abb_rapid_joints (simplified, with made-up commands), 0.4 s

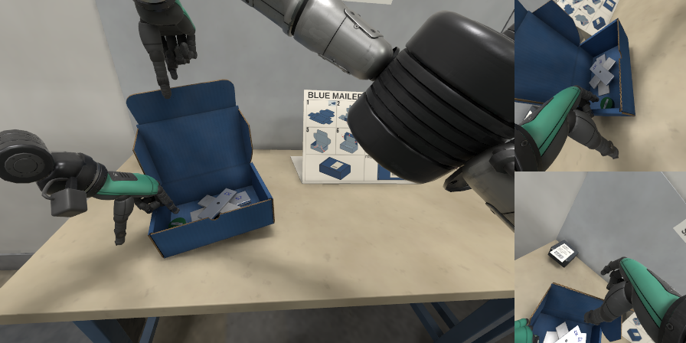R joints 129 -3 -74 52 61 -89 51, 660 77 313, 16 -2 -99, 99 1 16, 57, tips 15 -2 124, 15 96 125, 6 44 74, -10 41 66, -21 39 60. L joints 98 61 -77 112 88 -58 -2, 547 138 56, 4 -1 -100, -62 79 -3, 70, tips 15 12 123, 15 -101 125, 6 -44 76, -10 -41 66, -21 -39 59. Torso joints 126. Base. Camera 222 -17 378, 83 -16 -53, -16 -99 5
T_ROB_R: MoveAbsJ [129.1,-2.9,-73.8,52.4,60.6,-88.6,51.1], v10, fine, tool0;
T_ROB_R: g_MoveTo 57.3;
T_ROB_R: Set_thumb [15.1,-2.4,124.5];
T_ROB_R: Set_index [15.3,95.6,125.4];
T_ROB_R: Set_middle [6.0,44.2,74.3];
T_ROB_R: Set_ring [-10.3,40.5,66.0];
T_ROB_R: Set_little [-21.4,38.8,59.5];
T_ROB_L: MoveAbsJ [98.3,61.2,-76.8,111.9,88.4,-58.1,-2.2], v10, fine, tool0;
T_ROB_L: g_MoveTo 70.4;
T_ROB_L: Set_thumb [15.1,12.4,122.9];
T_ROB_L: Set_index [15.3,-101.5,125.0];
T_ROB_L: Set_middle [6.5,-44.4,75.8];
T_ROB_L: Set_ring [-10.1,-40.6,66.2];
T_ROB_L: Set_little [-21.4,-39.0,59.3];
Set_torso [125.8];
Set_base [0.0,0.0,0.0];

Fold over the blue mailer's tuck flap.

T_ROB_R: MoveAbsJ [129.3,-3.4,-73.9,51.5,60.6,-88.4,50.8], v10, fine, tool0;
T_ROB_R: g_MoveTo 56.9;
T_ROB_R: Set_thumb [15.2,-2.6,124.9];
T_ROB_R: Set_index [15.4,95.8,125.4];
T_ROB_R: Set_middle [6.0,43.3,73.8];
T_ROB_R: Set_ring [-10.4,40.6,65.7];
T_ROB_R: Set_little [-21.1,38.9,59.4];
T_ROB_L: MoveAbsJ [97.8,60.1,-77.6,111.1,87.9,-58.6,-1.3], v30, fine, tool0;
T_ROB_L: g_MoveTo 69.6;
T_ROB_L: Set_thumb [15.5,12.0,123.3];
T_ROB_L: Set_index [15.8,-106.0,123.5];
T_ROB_L: Set_middle [6.5,-43.4,75.8];
T_ROB_L: Set_ring [-10.5,-40.2,67.0];
T_ROB_L: Set_little [-21.2,-38.9,59.3];
Set_base [0.0,-0.1,0.0];
